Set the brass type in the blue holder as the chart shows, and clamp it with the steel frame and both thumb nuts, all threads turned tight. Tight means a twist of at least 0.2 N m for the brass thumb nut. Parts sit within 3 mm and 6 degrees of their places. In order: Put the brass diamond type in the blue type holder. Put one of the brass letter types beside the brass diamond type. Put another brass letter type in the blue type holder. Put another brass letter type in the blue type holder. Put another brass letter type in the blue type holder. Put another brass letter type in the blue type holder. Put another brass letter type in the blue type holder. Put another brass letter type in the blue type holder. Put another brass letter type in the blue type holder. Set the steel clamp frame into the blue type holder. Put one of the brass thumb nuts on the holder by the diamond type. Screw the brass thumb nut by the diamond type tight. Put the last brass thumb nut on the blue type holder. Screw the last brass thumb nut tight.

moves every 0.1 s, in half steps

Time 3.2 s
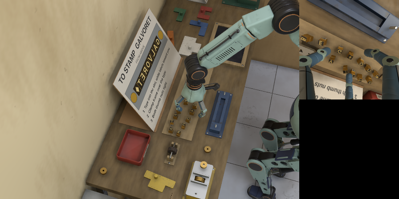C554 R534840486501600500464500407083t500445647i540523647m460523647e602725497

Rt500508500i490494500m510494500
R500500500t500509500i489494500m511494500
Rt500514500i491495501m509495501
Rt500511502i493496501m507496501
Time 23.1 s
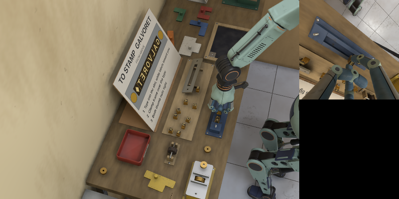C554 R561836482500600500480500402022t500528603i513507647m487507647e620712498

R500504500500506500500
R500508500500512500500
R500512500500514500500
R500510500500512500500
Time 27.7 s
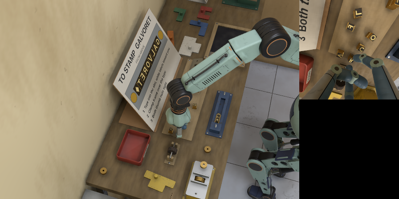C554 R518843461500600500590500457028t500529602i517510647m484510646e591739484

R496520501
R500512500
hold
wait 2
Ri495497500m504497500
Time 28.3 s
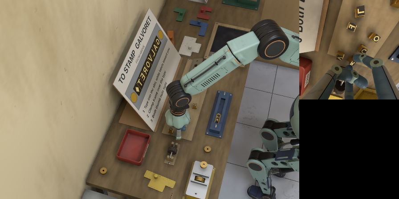C554 R518846461500600500590500457028t500529602i517510647m484510646e590741484

hold
hold
Rm503499500
Ri496498499m504499500
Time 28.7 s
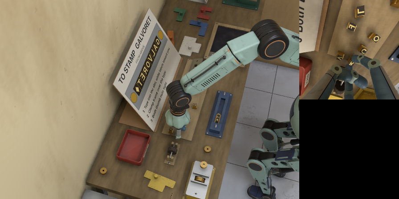C554 R518846461500600500590500457023t500528602i513507647m486507647e590741484

Ri495498499m506499500
Ri494498498m507498499
Ri493498497m507499498
Ri492498496m508499496
Ri491498495m506500496
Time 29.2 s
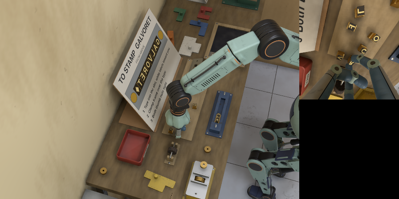C554 R518845461500600500590500457022t500529602i513506647m488506648e590741484

hold
hold
R500478500
R505456504500504500500
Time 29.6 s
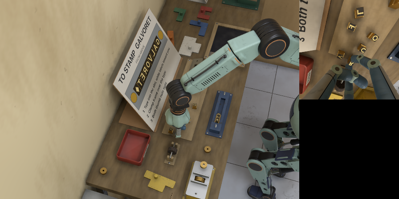C554 R517842461500600500590500457022t500529602i512506646m487507647e590740484

R532448516500528500500
R560454531500556500500
R582472544500580500500
R595490552502594499500
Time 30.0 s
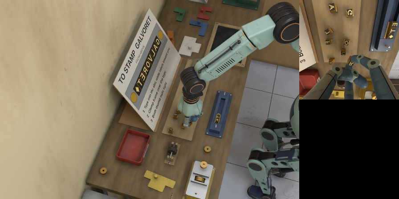C554 R531835468499600500561500421022t500528602i512506646m487507647e600727489

R598498552502600499500
R599498551500602497500
R601500553500598497500
R597500551502588499500
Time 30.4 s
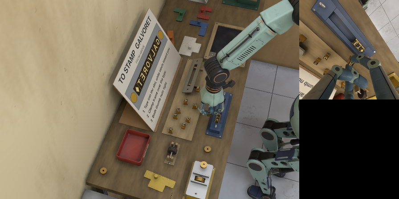C554 R550835478500600500500500400022t500529602i512506646m487507647e614715496

R577504541502562499500
R552510527500534497500
R524508512500514497500
hold
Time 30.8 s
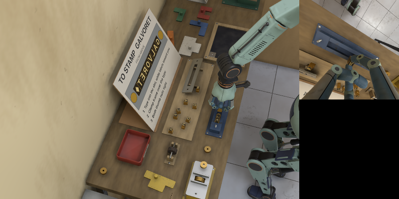C554 R562836485500600500469500405022t500528602i512506646m487507647e621711499

hold
hold
hold
R500506500500504500500
R499510498500508500500
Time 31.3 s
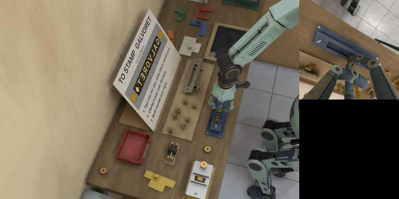C554 R562837485500600500467500406022t500529602i512506646m487507647e621711499

R499512498500508500500
R500510500
R501510502500502500500
R500510500
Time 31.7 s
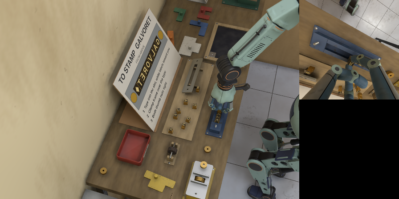C554 R562839485500600500464500407022t500529602i512506646m487507647e619712499

R500512500
R500512500
R500510497
R499512496
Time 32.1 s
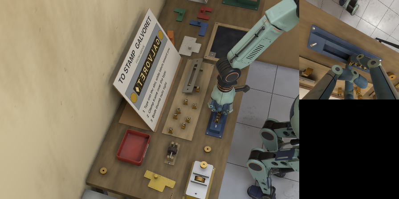C554 R562842484500600500464500407022t500529602i513506646m487507647e618713499

R498510497t500499499i498502501m502500501
R499504498t500500499i497503501m503501500
Rm504501500
Rt500500501i495503500m505501499
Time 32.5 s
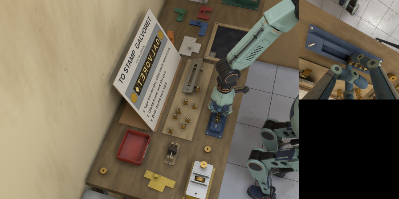C554 R562843484500600500464500407023t500528601i513507648m487507648e616714498

Ri494502498m506501498
Ri499504499m501502499
Ri500505499m500503499
Ri502505499m498503499
Ri503503500m497503499
